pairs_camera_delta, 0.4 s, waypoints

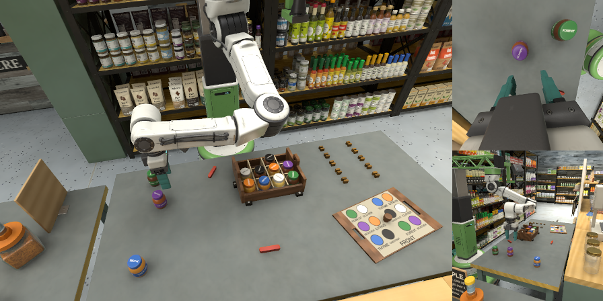R -196 90 786, 7 74 66, -17 -65 74, 54. Base. Camera 689, -7 -75 -66

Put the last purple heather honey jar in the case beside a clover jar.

position x=-40 y=+29 z=+3 rotation rx=-0.4 ry=-0.1 rz=+0.2 | base forward=+0 left=+0 turn_left=+0.0
